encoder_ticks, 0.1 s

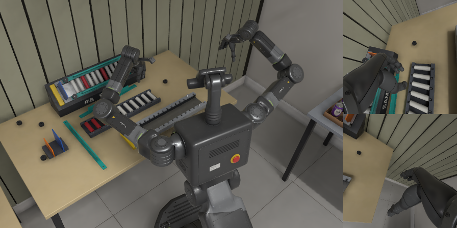R joints 120 71 -71 105 -94 94 -148, 474 -369 267, 0 0 -100, 100 0 0, 96, tips 15 -12 123, 21 106 124, 4 106 125, -13 107 122, -28 104 102. L joints 96 25 -61 79 76 -87 10, 601 83 160, -9 7 -99, -76 64 12, 30, tips 15 -24 124, 24 -68 126, 6 -70 125, -10 -40 66, -21 -39 59. Torso joints 186. Base. Camera -657 584 1260, 61 -34 -71, -46 -89 3
3410,2858,1238,3239,977,3123,369,96,15,-12,123,21,106,124,4,106,125,-13,107,122,-28,104,102,3144,2332,1359,2942,2910,1058,2157,30,15,-24,124,24,-68,126,6,-70,125,-10,-40,66,-21,-39,59,186,0,0,2048

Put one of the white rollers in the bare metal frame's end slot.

3410,2858,1238,3239,977,3123,369,96,15,-12,123,21,106,124,4,106,125,-13,107,122,-28,104,102,3121,2301,1355,2909,2938,1070,2043,27,15,-25,124,24,-66,125,6,-67,125,-10,-41,67,-21,-39,59,186,0,0,2048
